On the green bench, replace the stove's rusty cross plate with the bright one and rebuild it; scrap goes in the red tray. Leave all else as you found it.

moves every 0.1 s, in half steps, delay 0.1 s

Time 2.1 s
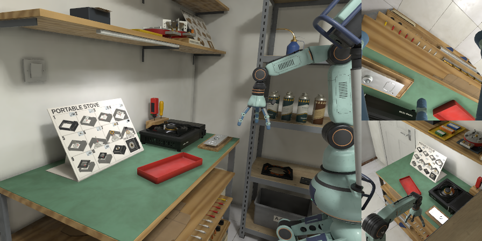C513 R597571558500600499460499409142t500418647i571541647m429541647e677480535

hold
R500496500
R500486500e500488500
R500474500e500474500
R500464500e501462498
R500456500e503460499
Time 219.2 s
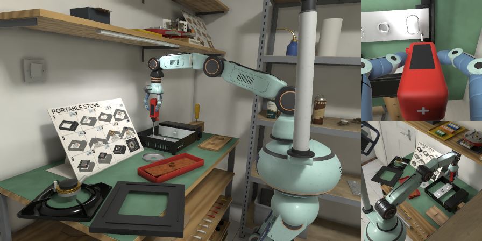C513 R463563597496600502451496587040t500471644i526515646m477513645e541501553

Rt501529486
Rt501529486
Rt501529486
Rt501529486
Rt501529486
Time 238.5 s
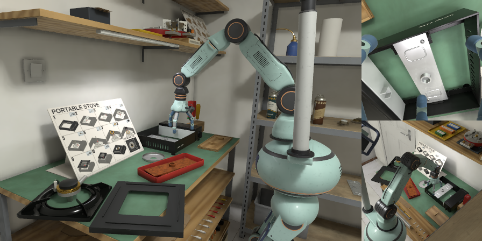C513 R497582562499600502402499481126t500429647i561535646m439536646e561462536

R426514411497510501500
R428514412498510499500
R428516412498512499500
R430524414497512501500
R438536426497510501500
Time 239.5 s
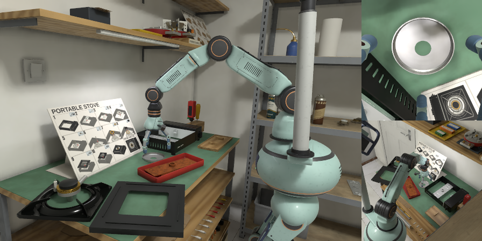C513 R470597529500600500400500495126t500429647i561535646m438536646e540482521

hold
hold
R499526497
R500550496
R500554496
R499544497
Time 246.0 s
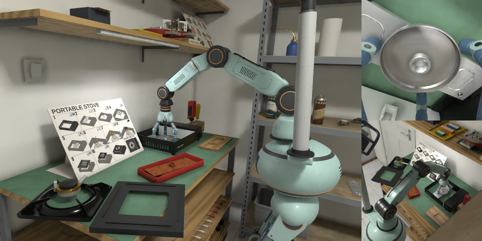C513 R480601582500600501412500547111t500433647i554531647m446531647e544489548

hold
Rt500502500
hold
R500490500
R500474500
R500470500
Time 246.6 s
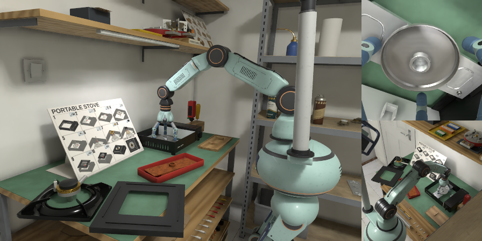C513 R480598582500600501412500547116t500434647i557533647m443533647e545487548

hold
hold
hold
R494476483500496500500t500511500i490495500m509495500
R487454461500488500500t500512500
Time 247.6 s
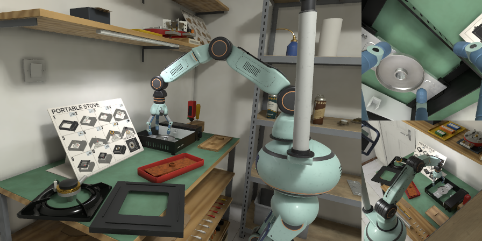C513 R472586560500600501403500526092t500447647i547527647m453527647e544481537

R465496406498472499500t500501500i495497500m504498500
R470496425498476499500t500511499i488493498m512493498
R480498444498482499500t500502500i498499500m503498500
R490500471i505503500m496502500
R496500492500498500500t500496500
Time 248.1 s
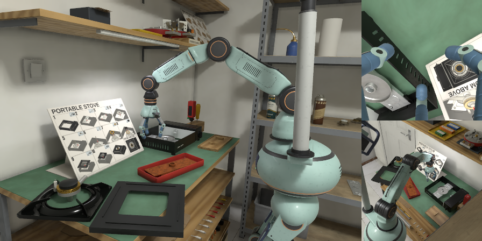C513 R464586540500600500400500504077t500450647i539522646m461522647e540483526

hold
hold
R500500500
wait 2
B500503500
B500508500
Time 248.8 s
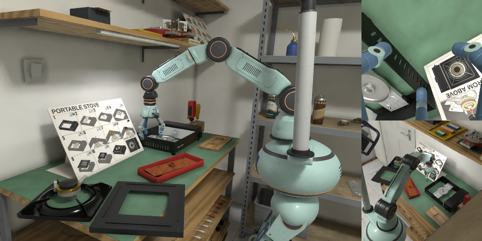C513 R464586539500600500400500504089t500447647i546526647m454526647e540483525

B500513500
B500517500
B500520500
B500523500
B500527500
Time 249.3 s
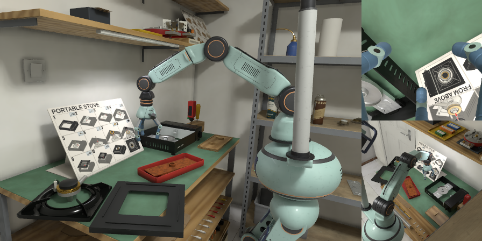C513 R459586531500600500400500504089t500447647i546526647m454526647e535483517

B500530500
B499532500
B499533500
B500535500
B500537500
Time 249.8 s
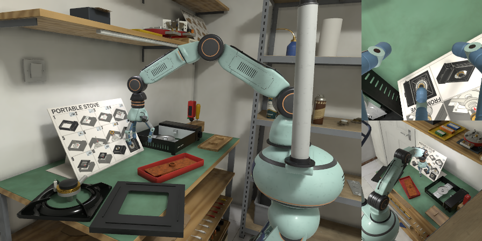C513 R452586517500600500400500504089t500447647i546526647m454526647e529483505

B500538500
B500538500
B500538500
B500537500
B500536500
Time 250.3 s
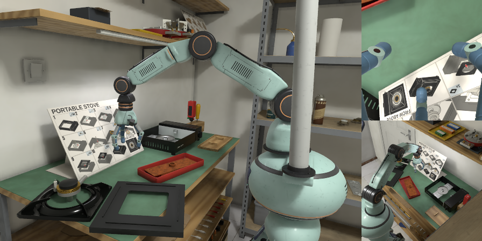C513 R443586498500600500400500504089t500447647i546526647m454526647e520483486

B500535500
B499532500
B499530500
B500527500
B500524500
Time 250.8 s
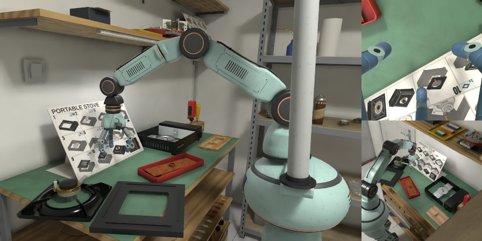C513 R435586482500600500400500504089t500447647i546526647m454526647e511483470

B500521500
B500517500
B500513500
B500509500
B500505500
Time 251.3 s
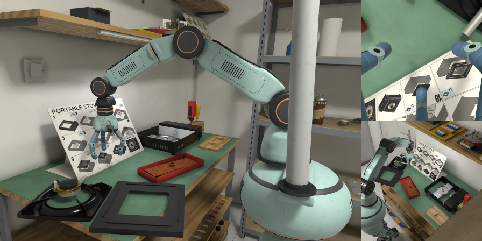C513 R430586474500600500400500504089t500447647i546526647m454526647e506483460

hold
hold
R491500473
R479500443
R469502418
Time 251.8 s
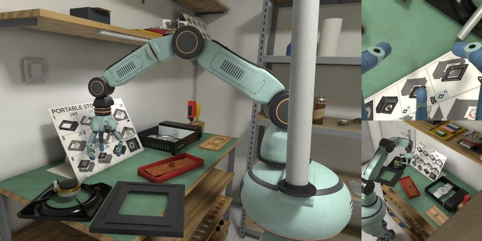C513 R428586469500600500400500504089t500447647i546526647m454526647e506483458

R465502406
R464502401
R465502404
R463502403
R466502408
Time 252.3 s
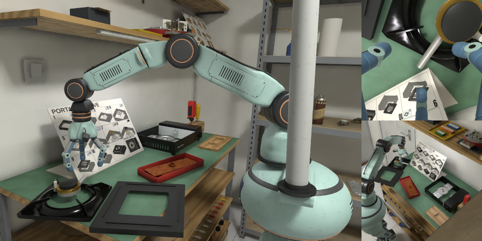C513 R419586444501600501400501504089t500447647i546526647m454526647e500491446

R474506426
R481508448
R489506472
hold
hold
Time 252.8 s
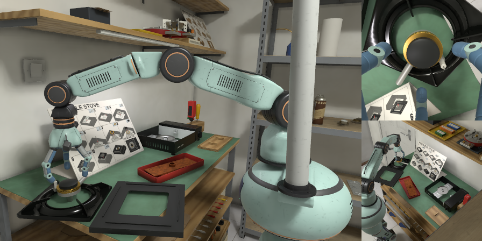C513 R413587429501600501400501504089t500447647i546526647m454526647e496501437

hold
R500530500
R501560498499502502500
R501568498
R501554498
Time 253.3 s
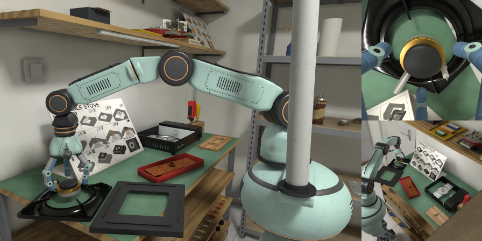C513 R413596429500600500400500505089t500447647i546526647m454526647e495503437

R500530500500500500500
hold
R500500500
hold
Rt500505500i496497500m504498500
hold
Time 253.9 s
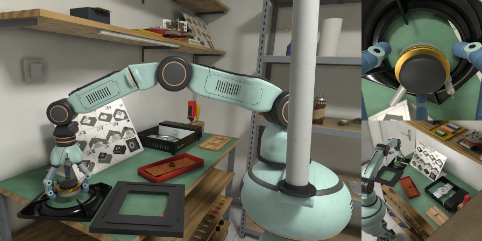C513 R413601429500600500400500505088t500448647i545526647m455526647e494507437

Rt500505500i496498500m504498500
Rt500505500i496498500m504498500
Rt500505500i495498500m504498500
Rt500505500i496498500m504498500
Rt500505500i496498500m504497500
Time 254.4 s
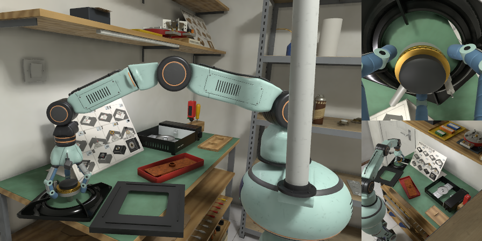C513 R413601429500600500400500505074t500455647i539523647m460523647e494507437

Rt500505500i496497500m504497500
Rt500505500i496497500m505497500
Rt500505500i496497500m505498500
Rt500499500i499500500m501500500
Rt500508498i489494497m511494497
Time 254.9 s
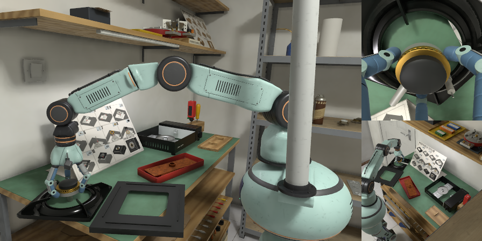C513 R413601429500600500400500505064t500461647i536520647m465520647e494507437

Rt500517495i479488493m521488493
Rt500524492i471484488m529483488
R500496500
R500476500i473484489m527484489
R500452500
R500440500
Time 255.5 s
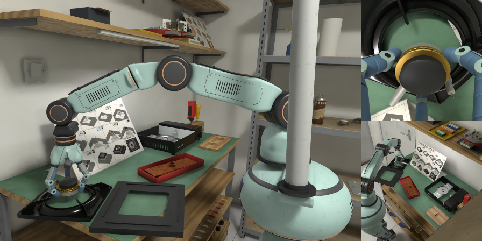C513 R413599429500600500400500505061t500462646i533520646m466519646e495506437

R500442500
R500462500
hold
hold
hold
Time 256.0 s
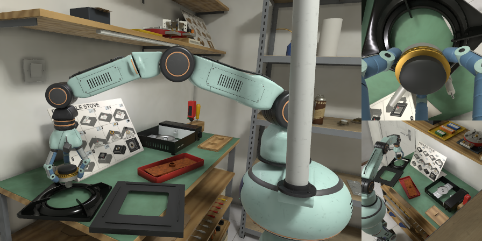C513 R413589429500600500400500505061t500462646i533520646m466519646e496501437

hold
R515496533500504500500
R531492571500506500500
R543488597500508500500
R549486608500508500500
R550486612502508501500
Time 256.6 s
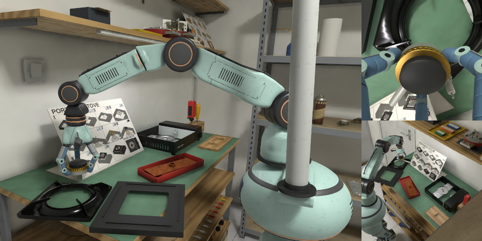C513 R419588442500600500400500509061t500462646i534520646m466519646e500492444

R549486614502510501500
R549488610501510498500
R550488612501510498500i474483489
R550488612500510500500
R550486612502510501500
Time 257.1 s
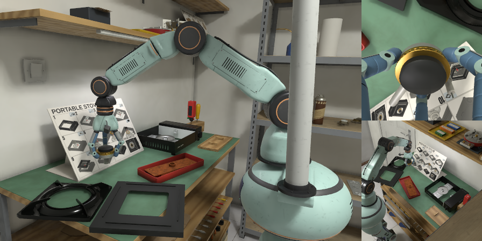C513 R433584473499600500402499518061t500462646i534520646m466519646e508479459

R552486613503508499500
R551488615501508498500
R548488612500510500500
R550488612502510501500
R550488612502510501500
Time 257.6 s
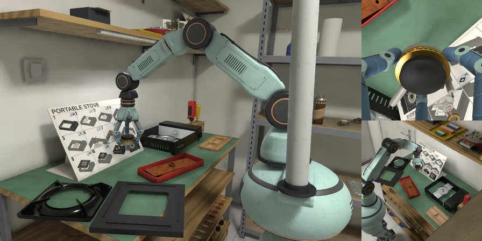C513 R448581507499600500404499527061t500462646i534519646m467519646e518474476

R550486612502510501500
R548488612503510499500
R549488614501510498500i474483489m526483489
R550488612500510500500
R552486613502508501500
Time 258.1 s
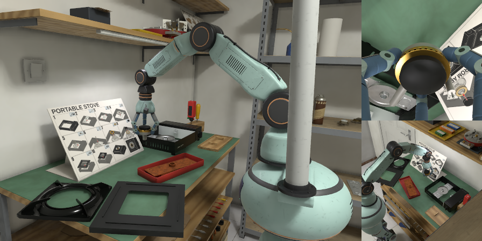C513 R460578534499600501406498535061t500462646i534519646m467519646e523476488

R550488612502508501500
R548488612502510501500
R550488612502510501500
R549488608502510501500
R539490589501508498500
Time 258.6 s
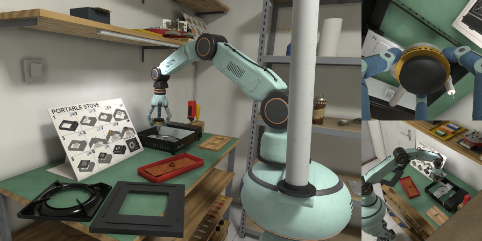C513 R476575568498600501410497544061t500462646i534519646m466519646e531486506

R530492569501506498500
R515496535
R505498510
R500498500502500501500
hold
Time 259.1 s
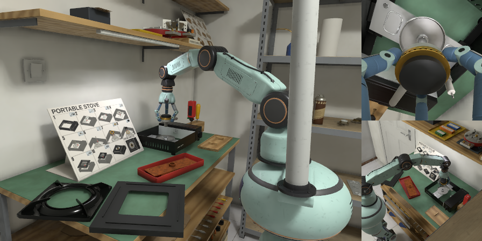C513 R481574581498600501412498547061t500462646i534519646m466519646e533492511

hold
hold
R500522500
R499546502
R498558506497500501500
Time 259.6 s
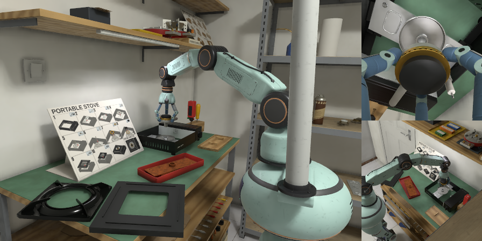C513 R481577581498600502412498547061t500462646i534519646m466519646e532494512

R498554506
R500544504
R502532501
R502522501
R500518500
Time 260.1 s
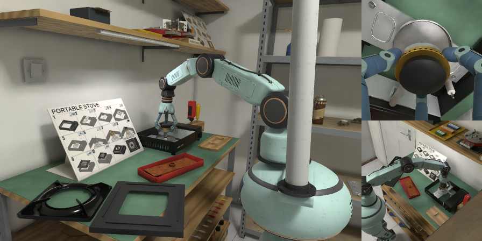C513 R481589582498600500412498547061t500462646i534519646m466519646e531500514

R500516500
R500516500
R500508500
hold
hold
